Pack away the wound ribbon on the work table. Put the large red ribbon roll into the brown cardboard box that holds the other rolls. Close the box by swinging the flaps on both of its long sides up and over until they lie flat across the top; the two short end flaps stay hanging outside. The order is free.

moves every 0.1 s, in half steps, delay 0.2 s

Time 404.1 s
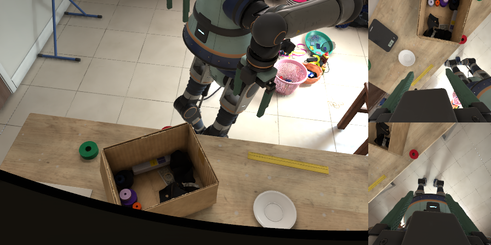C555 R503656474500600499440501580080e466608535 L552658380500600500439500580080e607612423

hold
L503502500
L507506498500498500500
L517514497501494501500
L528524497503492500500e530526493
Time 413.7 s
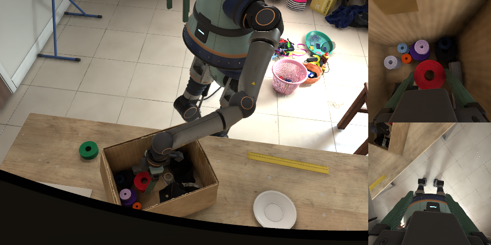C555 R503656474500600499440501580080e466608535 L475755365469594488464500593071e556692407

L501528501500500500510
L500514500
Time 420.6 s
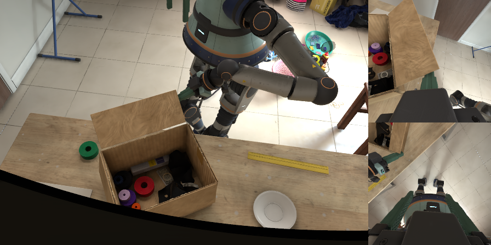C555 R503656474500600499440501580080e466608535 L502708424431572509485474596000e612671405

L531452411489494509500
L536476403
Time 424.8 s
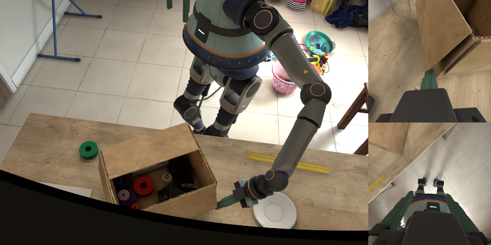C555 R503656474500600499440501580080e466608535 L538746340434575493473485595000e608674403

L502518533
L484514551
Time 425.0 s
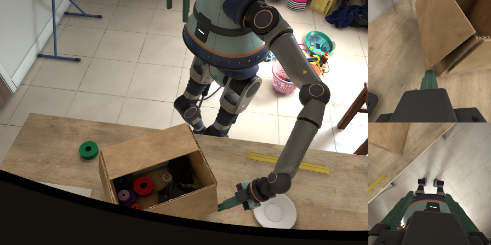C555 R503656474500600499440501580080e466608535 L539748341434575493473485595000e608675404

L478502537
L480488503
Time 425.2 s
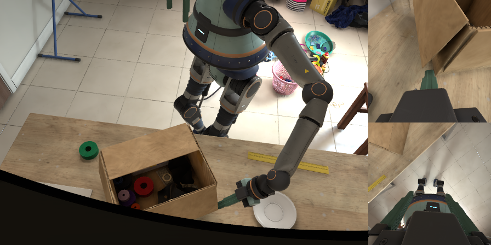C555 R503656474500600499440501580080e466608535 L538749345434575493473485595000e610674404

L488478475497496503500
L502474458492494503500
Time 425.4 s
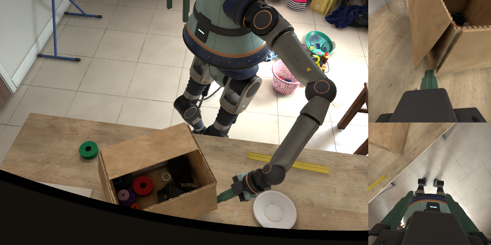C555 R503656474500600499440501580080e466608535 L536749348434575493473485595000e612672405

L511466452487492504500
L511458452486490503500
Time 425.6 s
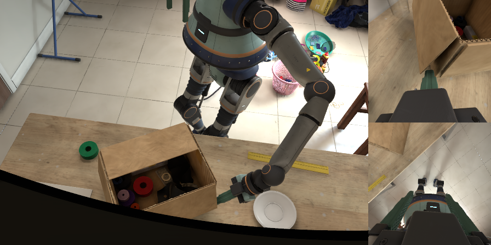C555 R503656474500600499440501580080e466608535 L535746344434574490471487595000e611673404

L512446456489490503500
L514436460492492503500
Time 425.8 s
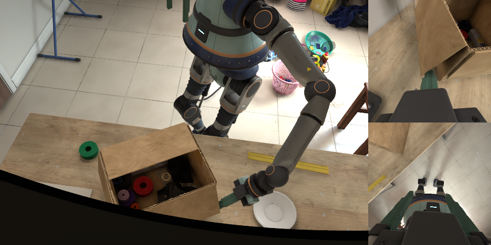C555 R503656474500600499440501580080e466608535 L537741337433573483467492594000e611671404

L515428464
L512424470
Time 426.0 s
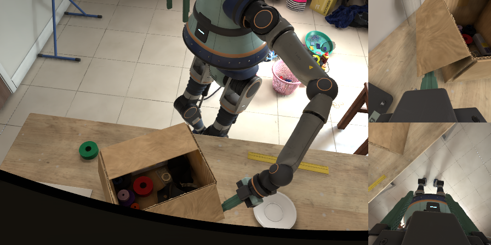C555 R503656474500600499440501580080e466608535 L539734333433571478465495593000e613669405

L508420477499500501500
L504420487
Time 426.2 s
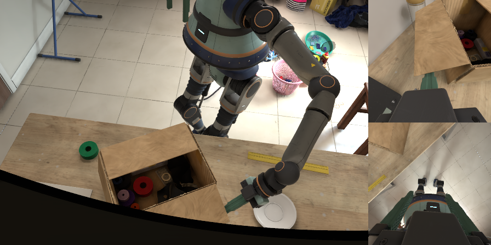C555 R503656474500600499440501580080e466608535 L540725330433571478464495593000e613668405

L499418501
L490420519
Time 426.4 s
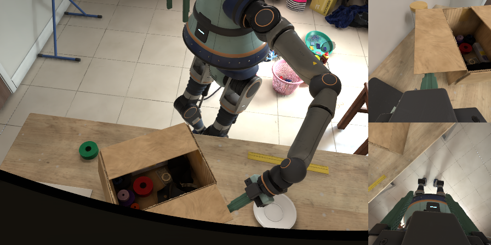C555 R503656474500600499440501580080e466608535 L541719328433571477464496593000e613667405

L483422537
L478428551
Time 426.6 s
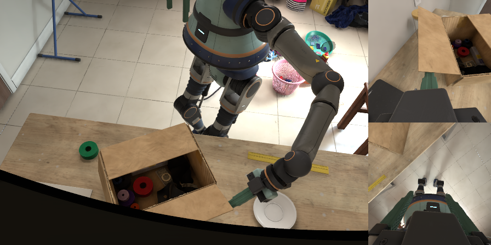C555 R503656474500600499440500580080e466608535 L540708330433571477464496593000e615664406

L470442568
L464458582
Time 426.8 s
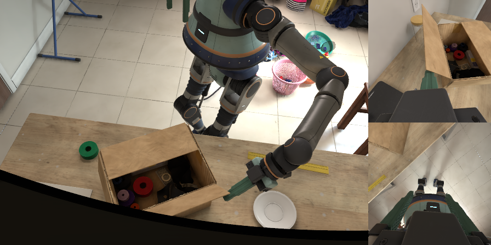C555 R503656474500600499440500580080e466608535 L538700335433571477464496593000e618661408

L463482584e530486518
L466502581e524494515
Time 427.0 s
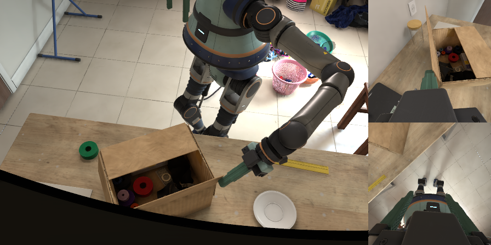C555 R503656474500600499440500580080e466608534 L534695344433571477464496593000e622659410

L466524578
L470540574
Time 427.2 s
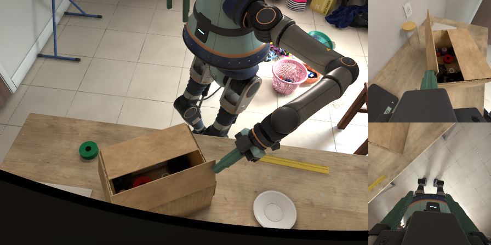C555 R503656474500600499440501580080e466608535 L530695353433571477464496593000e625658412

L475556563
L479560550
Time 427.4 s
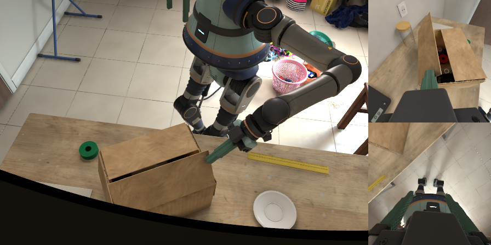C555 R503656474500600499440501580080e466608535 L526699361433571477464496593000e626657413

L488540527
L497514509
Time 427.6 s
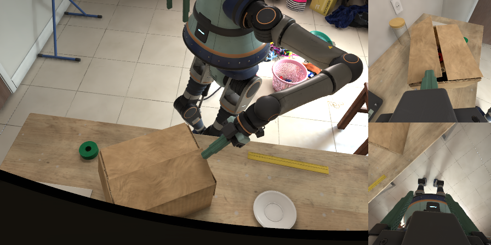C555 R503656474500600499440501580080e466608535 L524706367433571477464496593000e627657414

hold
L500500500
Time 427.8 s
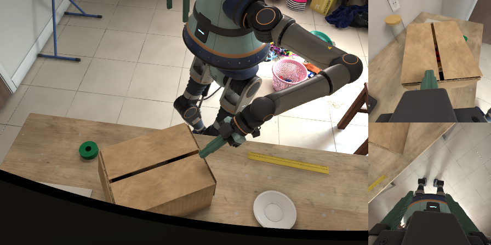C555 R503656474500600499440501580080e466608535 L523708368433571477464496593000e627657414

L500496500500502500540
L510472501500502500540
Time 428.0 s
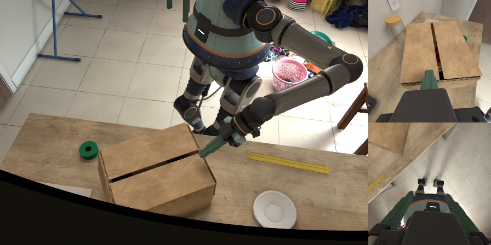C555 R503656474500600499440501580080e466608535 L523708368433571477464496593000e627657414

L521446504503502500540
L524436507503502500540
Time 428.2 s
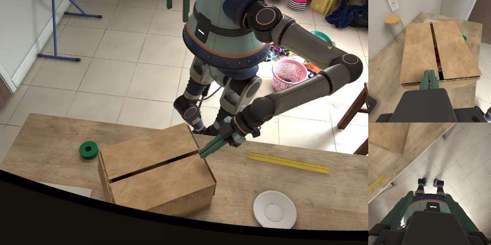C555 R503656474500600499440501580080e466608535 L523707368433571478465496593006e627657414

L520434505500502500540
L520436505500500500540
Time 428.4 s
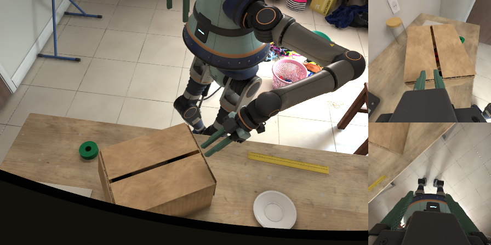C555 R503656474500600499440501580080e466608535 L527698369432571479465495594028e629655416

L521436507500500500540
L521436507500500500534
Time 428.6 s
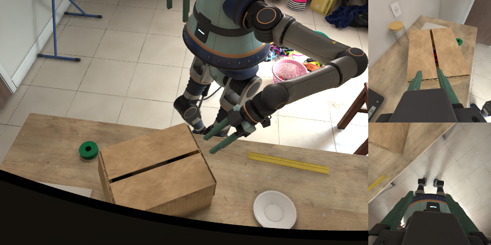C555 R503656474500600499440501580080e466608535 L528693369432571479466495594042e630654417

L520440505
L511464503
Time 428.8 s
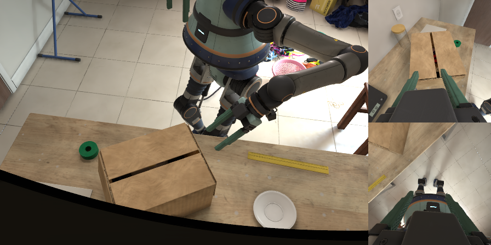C555 R503656474500600499440501580080e466608535 L531684370432571479465495594064e632653419

hold
L499500499
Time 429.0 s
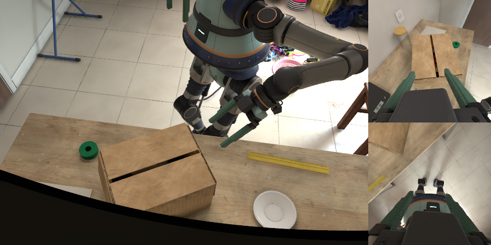C555 R503656474500600499440501580080e466608535 L533679371432571479465495594080e633653420

hold
hold
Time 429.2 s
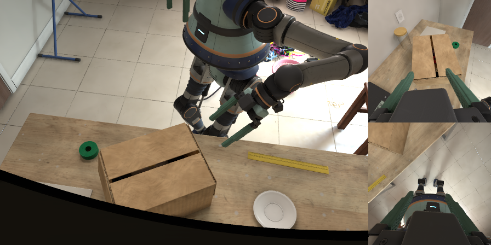C555 R503656474500600499440501580080e466608535 L533679371432571479465495594080e632653420

hold
hold
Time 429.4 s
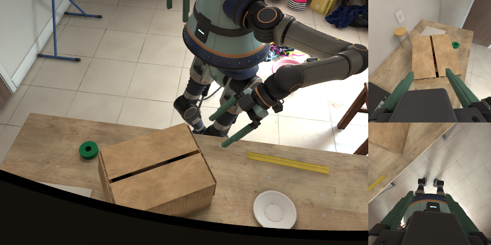C555 R503656474500600499440501580080e466608535 L533679371432571479465495594080e632653420

hold
hold
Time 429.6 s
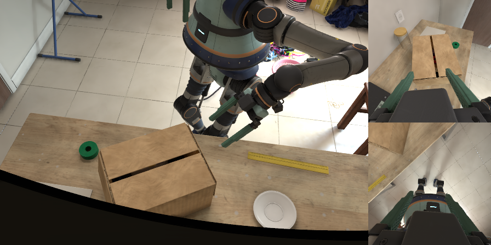C555 R503656474500600499440501580080e466608535 L533679371432571479465495594080e632653420

hold
hold
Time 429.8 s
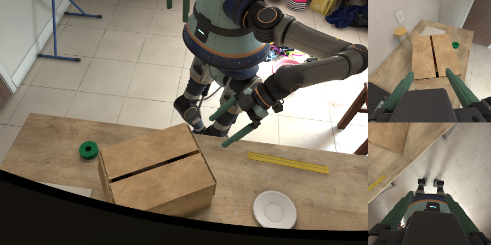C555 R503656474500600499440501580080e466608535 L533679371432571479465495594080e632653420

hold
hold
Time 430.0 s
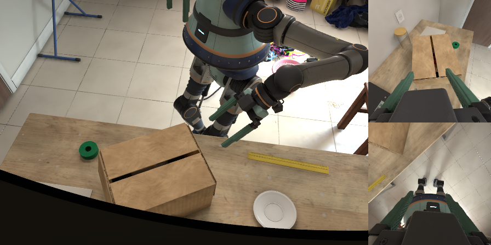C555 R503656474500600499440501580080e466608535 L533679371432571479465495594080e632653420

done
